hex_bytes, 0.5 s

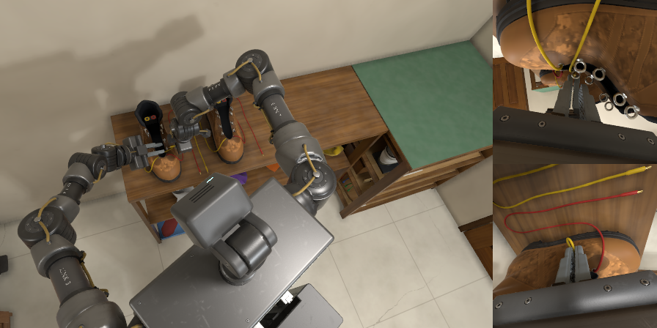R -147 1100 589, -22 96 19, 36 26 -89, 4. L -206 1073 554, 69 52 49, -33 -38 87, 15. Base. Camera 1196, 9 90 43, 99 -10 0

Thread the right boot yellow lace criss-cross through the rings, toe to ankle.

7917FA81580380781BFFF812806819800800800DCD800800800
